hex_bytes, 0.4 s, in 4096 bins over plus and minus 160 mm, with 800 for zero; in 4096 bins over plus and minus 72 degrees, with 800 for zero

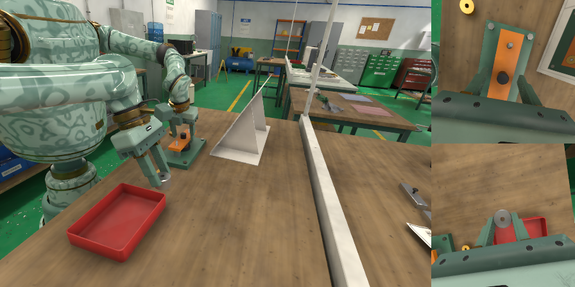R -104 282 386, 37 92 -10, -24 -1 -97, 34. L -99 349 734, 6 97 23, 97 0 -26, 62. Base. Camera 425, 3 46 89, 100 -6 0

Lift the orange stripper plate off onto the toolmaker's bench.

800800800800800800FFF7F2804836800800800708800800800
